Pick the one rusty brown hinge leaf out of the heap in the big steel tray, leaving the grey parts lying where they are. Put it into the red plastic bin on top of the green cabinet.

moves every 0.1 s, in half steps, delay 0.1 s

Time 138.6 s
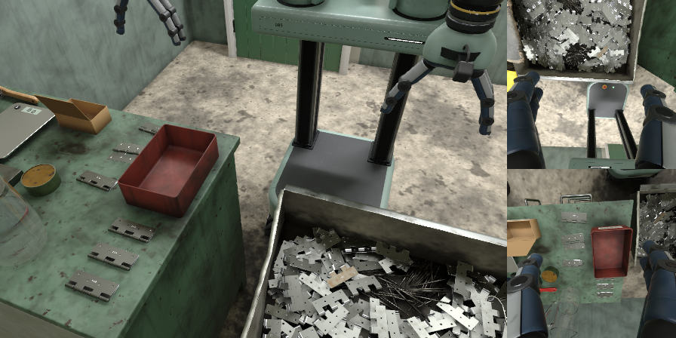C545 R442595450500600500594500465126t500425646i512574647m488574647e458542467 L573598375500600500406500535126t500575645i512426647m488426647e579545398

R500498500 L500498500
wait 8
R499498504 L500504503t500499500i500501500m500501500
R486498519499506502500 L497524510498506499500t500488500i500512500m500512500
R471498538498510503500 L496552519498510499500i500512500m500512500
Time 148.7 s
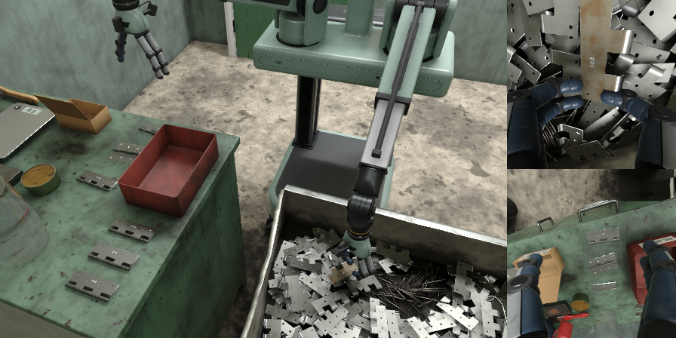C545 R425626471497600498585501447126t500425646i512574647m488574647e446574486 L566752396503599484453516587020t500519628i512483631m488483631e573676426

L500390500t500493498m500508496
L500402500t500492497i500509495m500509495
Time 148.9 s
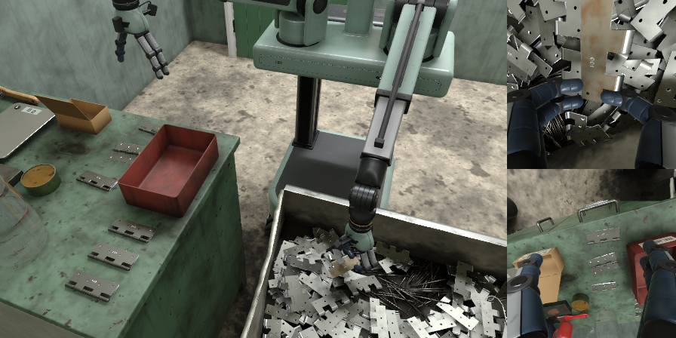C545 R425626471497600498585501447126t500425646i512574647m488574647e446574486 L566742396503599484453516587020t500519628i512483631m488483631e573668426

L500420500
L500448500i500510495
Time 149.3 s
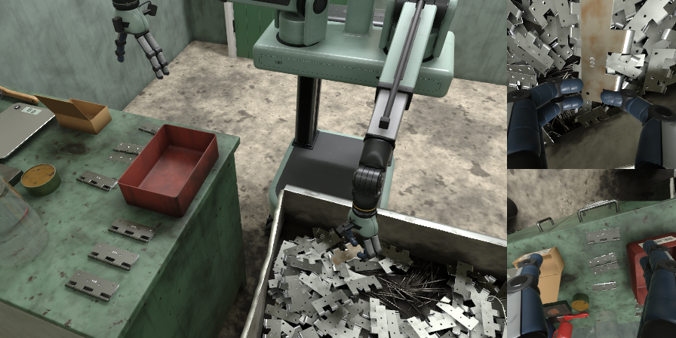C545 R425626472497600498585501447126t500425646i512574647m488574647e446574486 L566730396503599484453516587019t500519628i512483631m488483631e574659427

hold
hold
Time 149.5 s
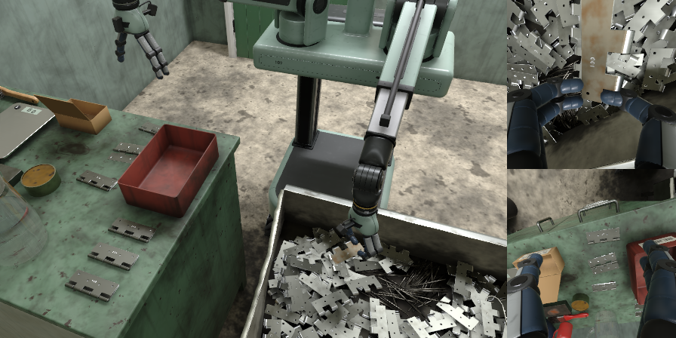C545 R425626471497600498585501447126t500425646i512574647m488574647e446574486 L566729396503599484453516587019t500519628i512483631m488483631e574659427

L484476505500496500500
L463454512502490501500
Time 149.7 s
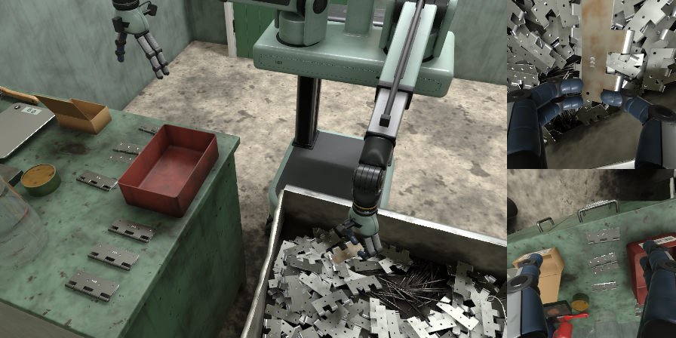C545 R425626471497600498585501447126t500425646i512574647m488574647e446574486 L566729396503599484453516587019t500519628i512483631m488483631e573658427

L438424519502484501500
L422406524502480501500
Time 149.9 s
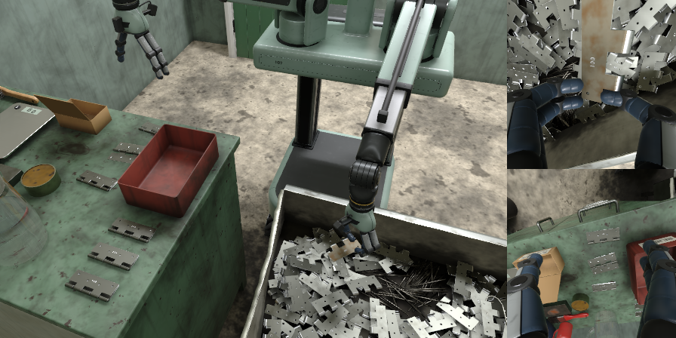C545 R425626472497600498585501447126t500425646i512574647m488574647e446574486 L561724398504599484449515585019t500519628i512483631m488483631e570654428

L412394527502480501500
L408390529502478501500
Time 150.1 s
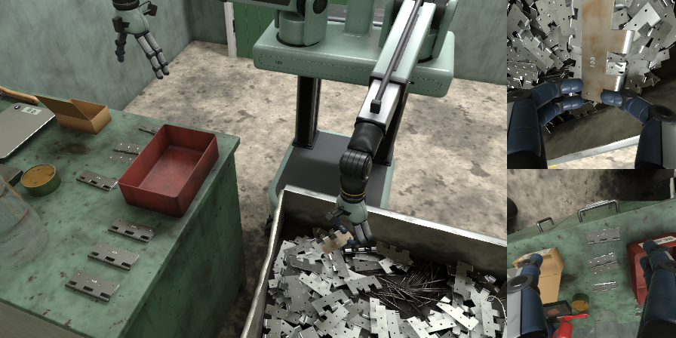C545 R425626471497600498585501447126t500425646i512574647m488574647e446574486 L554715400504599485444515582019t500519628i512483631m488483631e564647430

L407390530502478501500
L407390530502478501500
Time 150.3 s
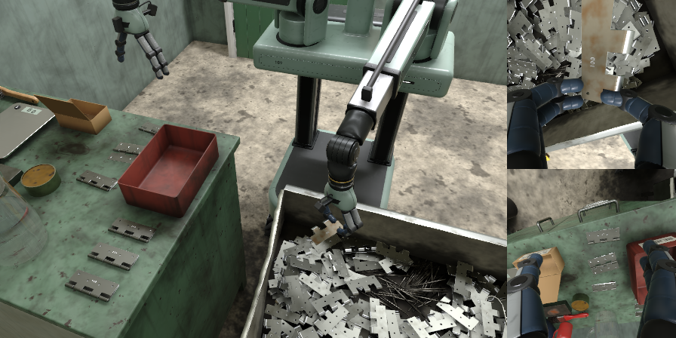C545 R425626471497600498585501447126t500425646i512574647m488574647e446574486 L547706403505599485439515578019t500519628i512483631m488483631e557639432

L408390529500478503500
L408390529502478501500
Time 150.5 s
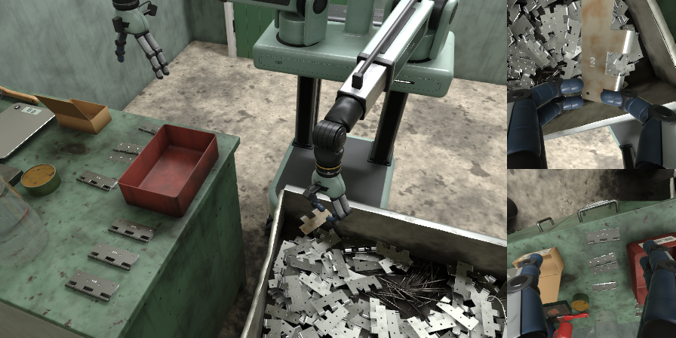C545 R425626471497600498585501447126t500425646i512574647m488574647e446574486 L539697405506599486434514574019t500519628i512483631m488483631e550632433

L408390529502478501500
L407390528502478501500
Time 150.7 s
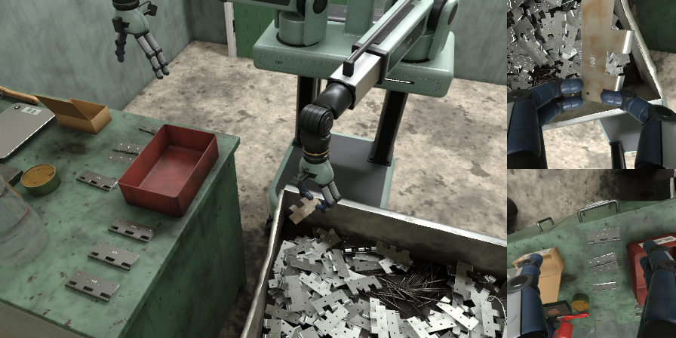C545 R425626472497600498585501447126t500425646i512574647m488574647e446574486 L531688408506599487429514569019t500519628i512483631m488483631e544625435

L407390528502478501500
L406392529500478500500
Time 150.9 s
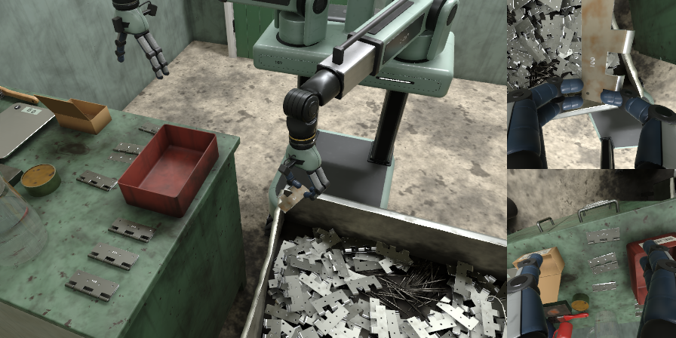C545 R425626472497600498585501447126t500425646i512574647m488574647e446574486 L523679410507599487425514565019t500519628i512483631m488483631e537617436

L404394531500478500500
L402396531500476500500
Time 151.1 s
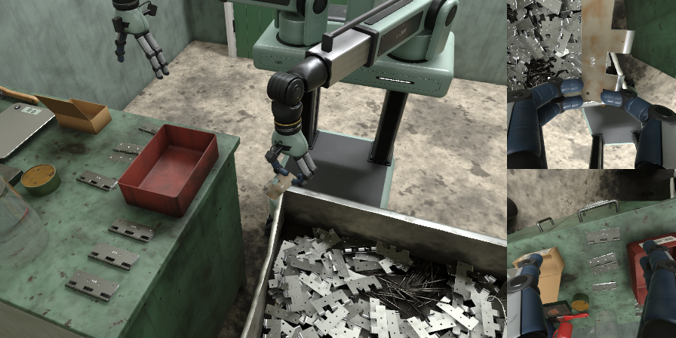C545 R425626472497600498585501447126t500425646i512574647m488574647e446574486 L516670413508599488421514560019t500519628i512483631m488483631e529610437

L399400532500476503500
L393406532502476501500
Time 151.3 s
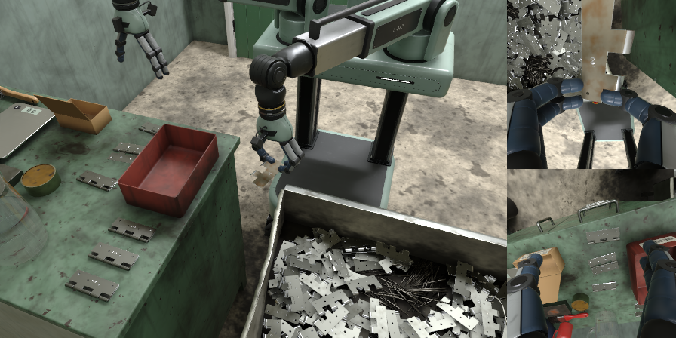C545 R425626472497600498585501447126t500425646i512574647m488574647e446574486 L507661416509599488417514554019t500519628i512483631m488483631e521603439

L386416535502474501500
L382428537500474500500
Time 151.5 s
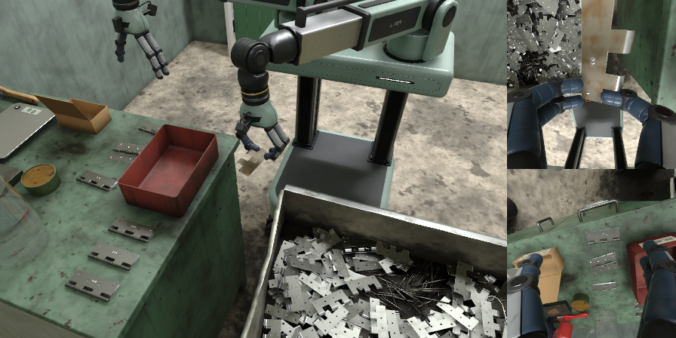C545 R425626472497600498585501447126t500425646i512574647m488574647e446574486 L498654418509599489413513548019t500519628i512483631m488483631e512597440

L384444538500474500500
L391460536498478499500
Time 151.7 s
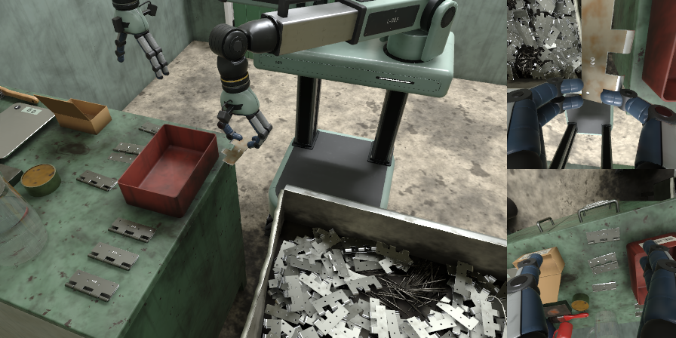C545 R425626472497600498585501447126t500425646i512574647m488574647e446574486 L488649422510599490410514541019t500519628i512483631m488483631e503592442

L406478529498480499500
L425492524498484499500
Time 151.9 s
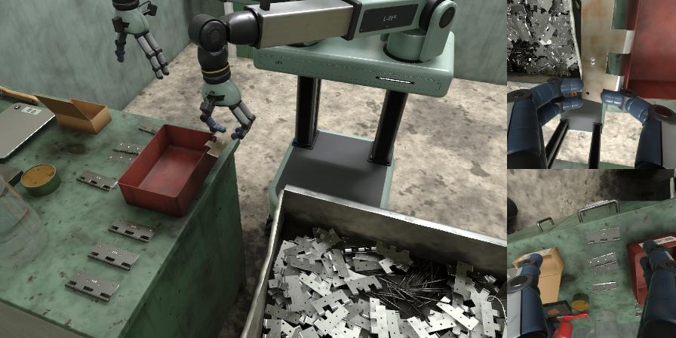C545 R425626472497600498585501447126t500425646i512574647m488574647e446574486 L479647425512599490408514536019t500519628i512483631m488483631e494590444

L454498515t500495499i500507495m500507496
L477500508
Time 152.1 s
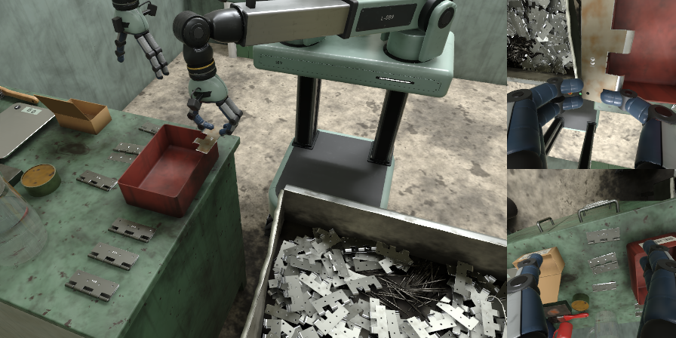C545 R425626472497600498585501447126t500425646i512574647m488574647e446574486 L474647426512599490406515532019t500519628i512483631m488483631e488590445

hold
hold
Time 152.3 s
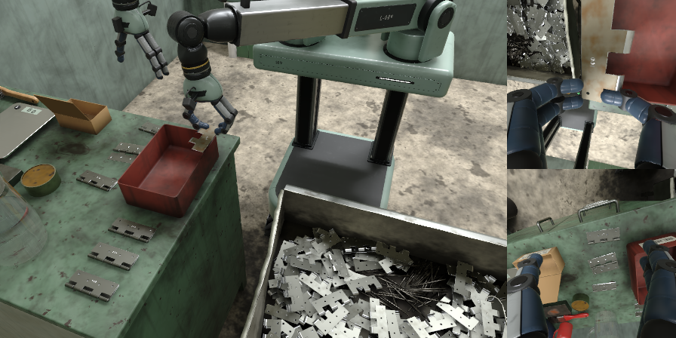C545 R425626472497600498585501447126t500425646i512574647m488574647e446574486 L473647427512599490406515531020t500520629i512483631m488483631e487590445

hold
hold
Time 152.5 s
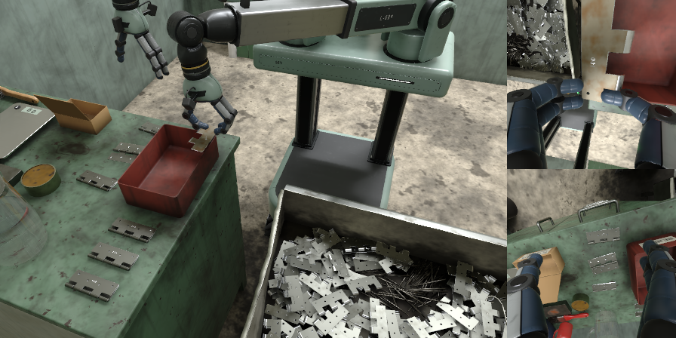C545 R425626472497600498585501447126t500425646i512574647m488574647e446574486 L473647427512599490406515532020t500520629i512483631m488483631e488590445

hold
L503498500
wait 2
L498498496502508501500
L494500495500518503500
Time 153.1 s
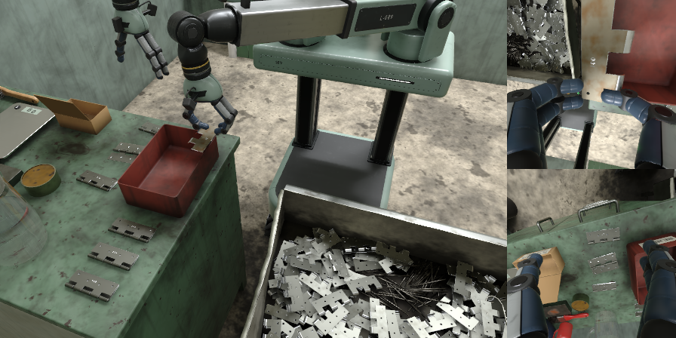C545 R425626472497600498585501447126t500425646i512574647m488574647e446574486 L473647427512599490406515532020t500520629i512483631m488483631e488590445

L487502490499530504500
L483502490499538504500
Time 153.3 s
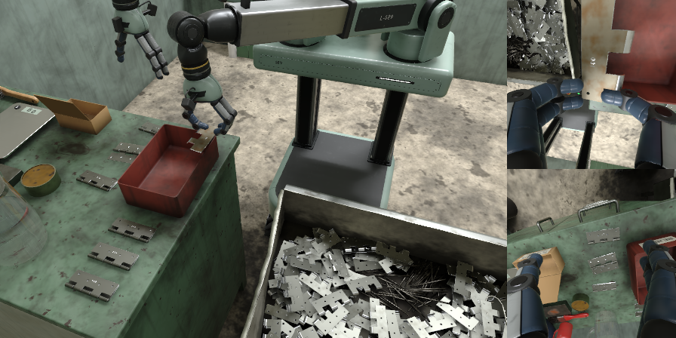C545 R425626472497600498585501447126t500425646i512574647m488574647e446574486 L473647426511599490408514537020t500520629i512483631m488483631e488590445

L477502488501544506500
L477504488500546507500
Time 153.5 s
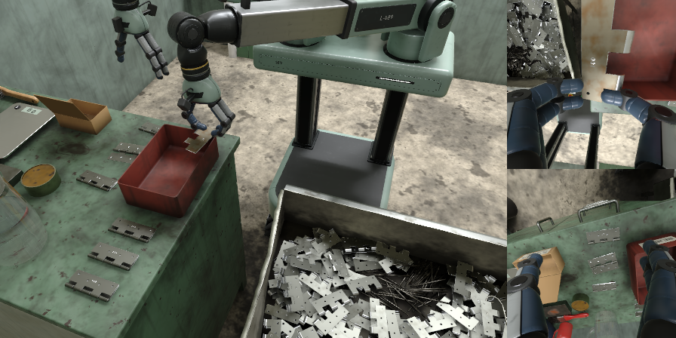C545 R425626472497600498585501447126t500425646i512574647m488574647e446574486 L471647425508599488413513547020t500520629i512483631m488483631e487591444

L477504488498548506500
L478504486495548506500
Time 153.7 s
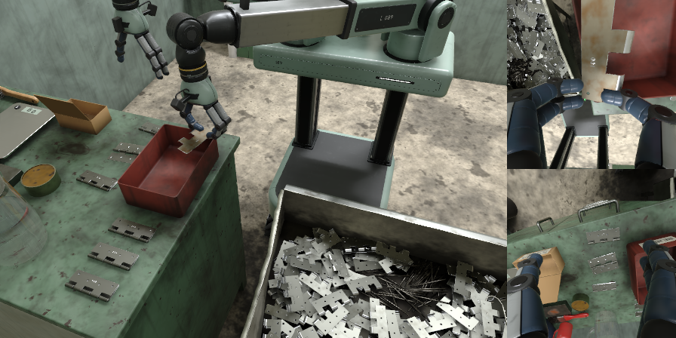C545 R425626472497600498585501447126t500425646i512574647m488574647e446574486 L469648424505599488420511558020t500520629i512483631m488483631e487591444

L477502488495548506500
L478504486495546506500
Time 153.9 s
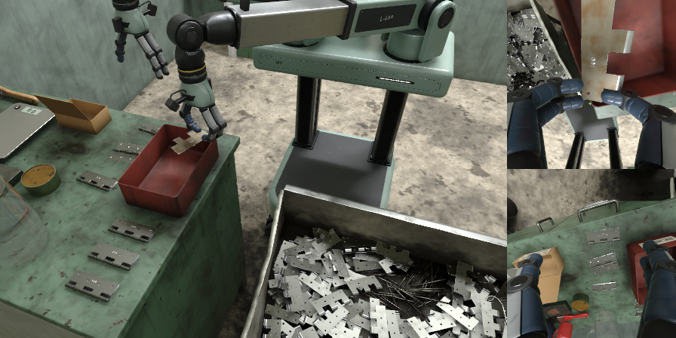C545 R425626472497600498585501447126t500425646i512574647m488574647e446574486 L467648423501599486428511569020t500520629i512483631m488483631e487592444

L478504486495546506500
L478504486494546505500
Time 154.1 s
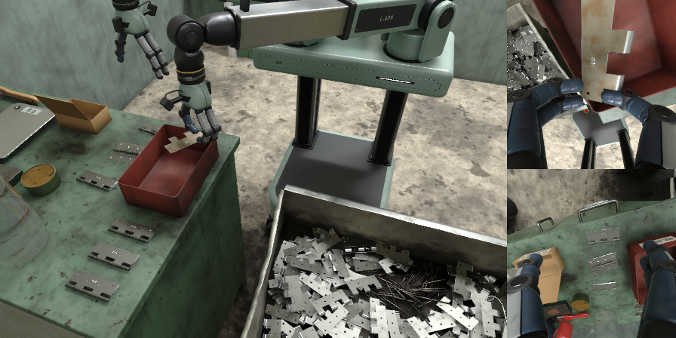C545 R425626472497600498585501447126t500425646i512574647m488574647e446574486 L464649422498599485438511578020t500520629i512483631m488483631e487592443

L479504484492546504500
L479506484492546504500
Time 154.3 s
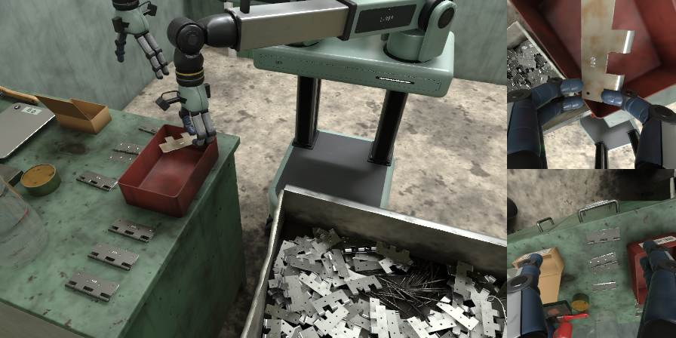C545 R425626472497600498585501447126t500425646i512574647m488574647e446574486 L462649421494599484449511585020t500520629i512483631m488483631e487593443

L482510484493546502500
L483512482492548501500
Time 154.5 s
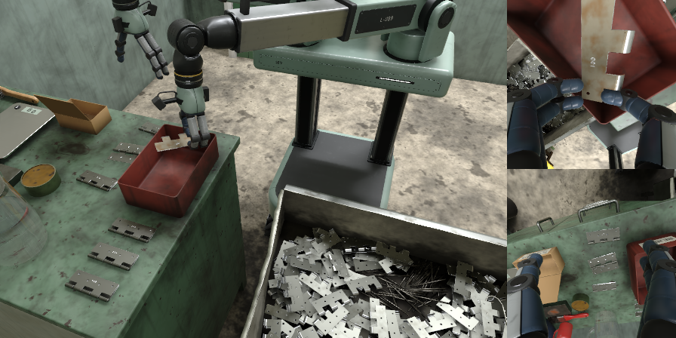C545 R425626472497600498585501447126t500425646i512574647m488574647e446574486 L460650420491598482461513591020t500520629i512483631m488483631e487594442

L483516482492548501500
L486520482492546501500
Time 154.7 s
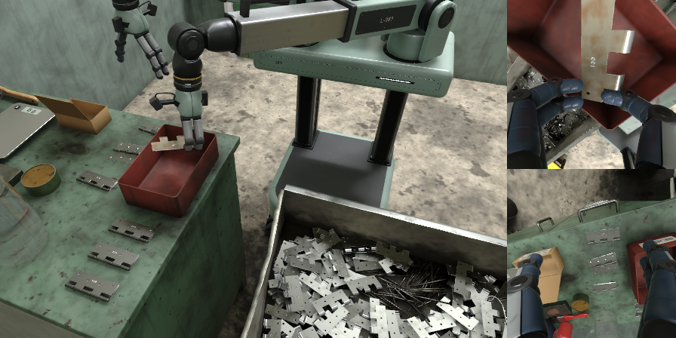C545 R425626472497600498585501447126t500425646i512574647m488574647e446574486 L459651418489598482474515595020t500520629i512483631m488483631e487595442

L487524480492546501500
L490530480490546500500
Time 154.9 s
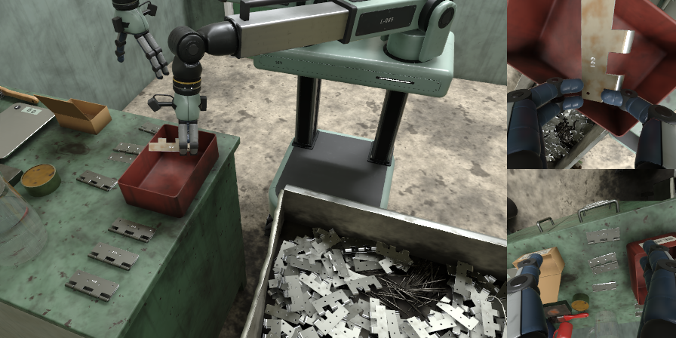C545 R425626472497600498585501447126t500425646i512574647m488574647e446574486 L457653417486597481487517598020t500520629i512483631m488483631e488597440

L493536480490546500500t500494497i500507497m500506497
L494540481491546498500
